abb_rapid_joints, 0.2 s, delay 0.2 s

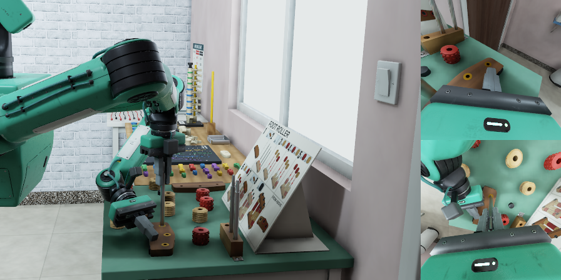R joints 115 21 -108 113 -71 73 -40, 464 -19 145, 0 0 -100, 81 59 0, 11. L joints 97 9 -131 127 -11 -62 -62, 443 -116 32, 57 -72 -39, -79 -62 -1, 0. Torso joints 499. Camera 499 -1319 523, 6 98 -20, 100 -6 3
T_ROB_R: MoveAbsJ [114.9,20.8,-108.0,113.3,-71.5,73.4,-39.9], vmax, fine, tool0;
T_ROB_R: g_MoveTo 10.7;
T_ROB_L: MoveAbsJ [96.9,8.8,-130.7,127.2,-11.4,-61.8,-61.6], vmax, fine, tool0;
T_ROB_L: g_MoveTo 0.0;
Set_torso [498.7];

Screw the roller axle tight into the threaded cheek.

T_ROB_R: MoveAbsJ [119.7,19.1,-113.1,113.3,-67.8,68.7,8.2], vmax, fine, tool0;
T_ROB_R: g_MoveTo 0.0;
T_ROB_L: MoveAbsJ [97.0,8.6,-130.9,126.9,-10.2,-61.1,-61.7], vmax, fine, tool0;
Set_torso [496.8];
